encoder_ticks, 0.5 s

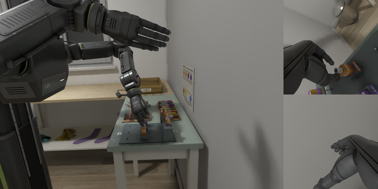R joints 61 71 -33 134 -132 72 -32, 522 -240 435, 72 66 -20, 60 -74 -29, 81, tips 13 -10 103, 18 89 104, 3 90 105, -11 90 102, -24 88 86. L joints 96 28 -121 110 59 -28 5, 471 2 80, 34 8 -94, -3 100 7, 12, tips 13 -22 104, 13 -57 106, 5 -37 62, -8 -34 56, -18 -33 50. Torso joints 708. Base. Camera 508 -695 398, -4 96 -27, 100 3 -6
2741,2851,1674,3569,547,2870,1681,81,13,-10,103,18,89,104,3,90,105,-11,90,102,-24,88,86,3140,2372,675,3302,2721,1724,2108,12,13,-22,104,13,-57,106,5,-37,62,-8,-34,56,-18,-33,50,708,0,0,2048

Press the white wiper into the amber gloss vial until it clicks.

2739,2852,1674,3569,547,2868,1682,81,13,-10,103,18,89,104,3,90,105,-11,90,102,-24,88,86,3084,2347,748,3132,3292,1678,1675,12,13,-22,104,13,-57,106,5,-37,62,-8,-34,56,-17,-32,50,709,0,0,2048
